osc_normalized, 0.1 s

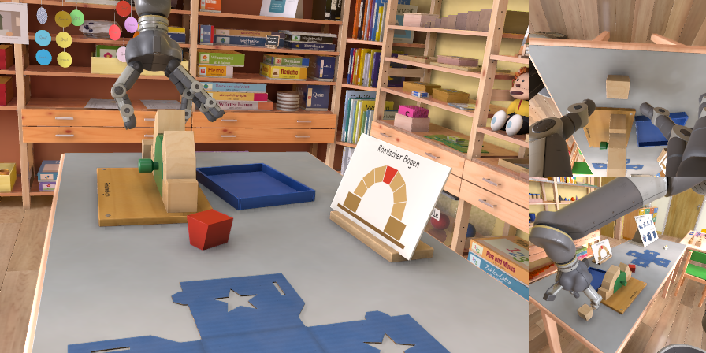R 507 385 828, 5 -31 -95, 98 18 0, 74, tips 0 -49 176, 30 124 157, 0 48 178, -30 125 157. Base. Camera 596 -748 1041, 12 95 -28, 99 -11 7

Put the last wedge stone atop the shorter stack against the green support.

[-0.006, 0.005, -0.012, 0.000, 0.000, 0.000, 0.02, 0.000, 0.000, 0.000, 0.000, 0.000, 0.000, 0.000, 0.000, 0.000, 0.000, 0.000, 0.000, 0.000, 0.000, 0.000]
